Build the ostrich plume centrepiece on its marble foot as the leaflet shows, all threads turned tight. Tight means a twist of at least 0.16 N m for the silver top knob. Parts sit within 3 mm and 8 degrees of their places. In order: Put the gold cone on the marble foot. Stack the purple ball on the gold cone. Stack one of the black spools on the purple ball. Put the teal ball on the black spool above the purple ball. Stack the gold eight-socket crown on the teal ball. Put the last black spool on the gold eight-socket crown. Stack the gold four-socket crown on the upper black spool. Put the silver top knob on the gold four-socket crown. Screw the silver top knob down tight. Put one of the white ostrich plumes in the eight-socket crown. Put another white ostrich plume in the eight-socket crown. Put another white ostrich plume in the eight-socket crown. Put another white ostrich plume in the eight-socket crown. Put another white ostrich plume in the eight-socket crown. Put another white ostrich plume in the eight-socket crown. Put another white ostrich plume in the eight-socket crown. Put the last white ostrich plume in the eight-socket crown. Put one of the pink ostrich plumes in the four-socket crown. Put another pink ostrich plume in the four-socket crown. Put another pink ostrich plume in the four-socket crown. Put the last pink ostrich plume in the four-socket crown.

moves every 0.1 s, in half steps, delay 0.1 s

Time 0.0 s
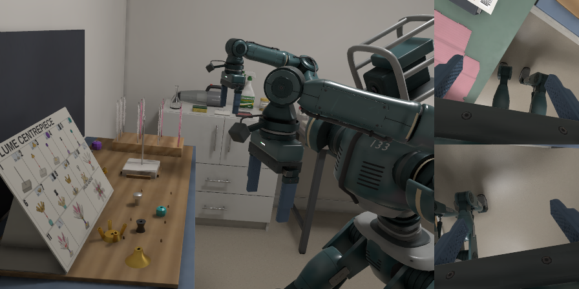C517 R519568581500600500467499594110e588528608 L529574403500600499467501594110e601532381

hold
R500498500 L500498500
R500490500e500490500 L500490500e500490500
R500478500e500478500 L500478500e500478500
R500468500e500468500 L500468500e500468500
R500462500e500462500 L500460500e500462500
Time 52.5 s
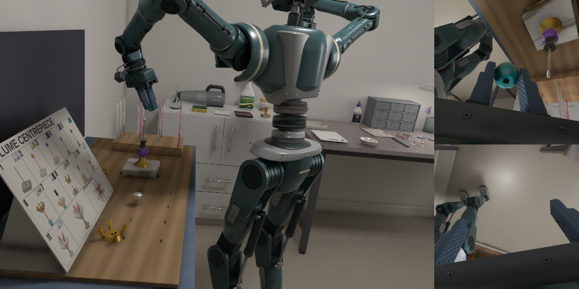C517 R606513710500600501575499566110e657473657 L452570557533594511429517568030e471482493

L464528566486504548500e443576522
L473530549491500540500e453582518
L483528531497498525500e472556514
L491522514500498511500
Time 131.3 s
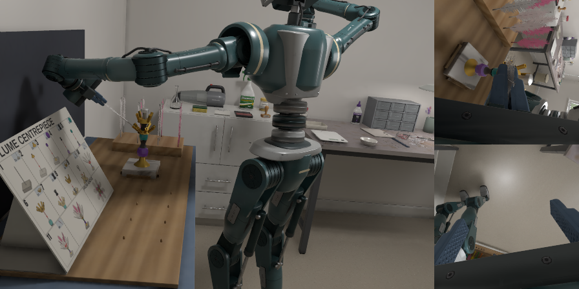C517 R606513710500600501575499566110e657474657 L413571559542555572557422525001e459530495

L508508503
L508508503
L508506503
L508506503
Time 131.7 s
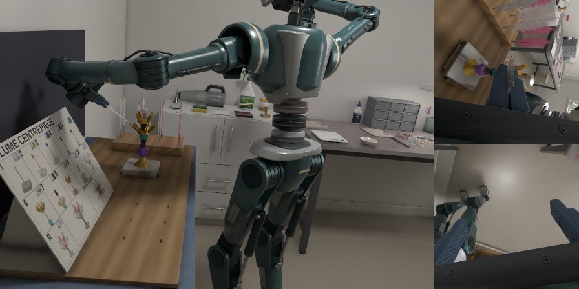C517 R606513710500600501575499566110e657474657 L415572559542555572557422525001e461531493

L506506503
L503502500499500499500
hold
hold
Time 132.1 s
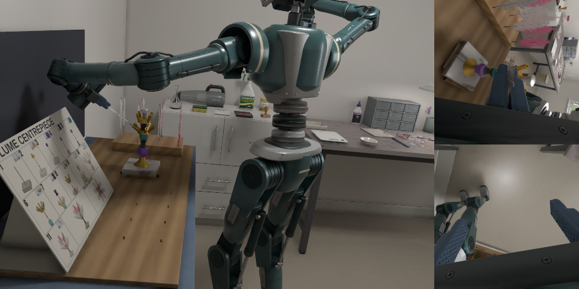C517 R606513710500600501575499566110e657474657 L415573560542555572557422526001e461532493

L501500499500502500517
hold
L500500500
hold
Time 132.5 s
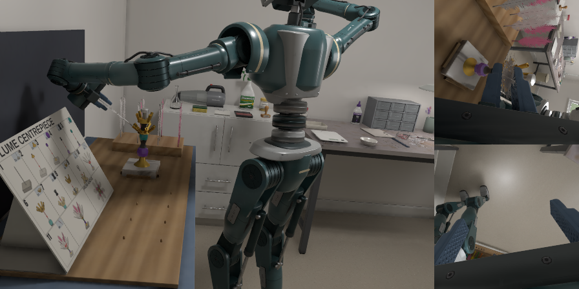C517 R606513710500600501575499566110e657474657 L415573560543555572557422525018e461532493

hold
hold
L491496508
L483492517500498500500
L476486521e482498521
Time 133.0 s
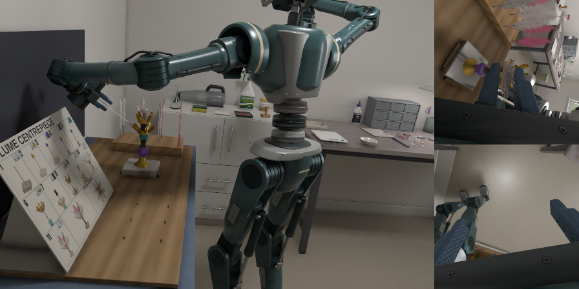C517 R606513710500600501575499566110e657474657 L414572561543555572557422525018e459530495

L473486524500500503500e483520528
L473486530503506508514
L483484540507520527500
L493478547510532547500
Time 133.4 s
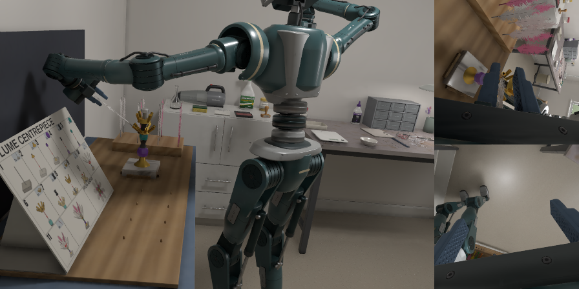C517 R606513710500600501575499566110e657474657 L409570567542556571562425522027e455535502

L504476552511538554500
L511476554511542554500
L517478554511544551500
L518480552510544550500
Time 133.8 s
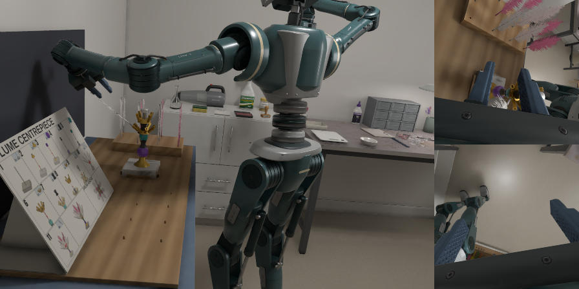C517 R606513710500600501575499566110e657474657 L410565577539565565587451498032e454535505

L520482548511546548500
L521482547510548547500
L521486544508548545500
L521490544507550544500
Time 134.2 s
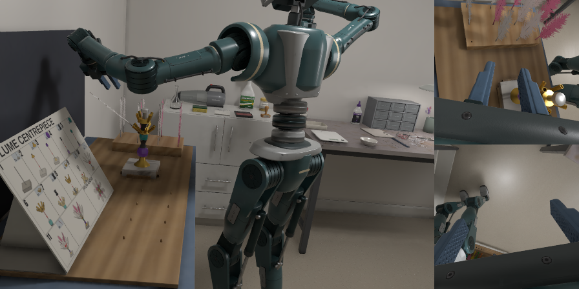C517 R606513710500600501575499566110e657474657 L415560589534575556591491459032e451537511

L521492538505552542500
L521494535505552542500
L520498534505554540500
L520500534503556537500
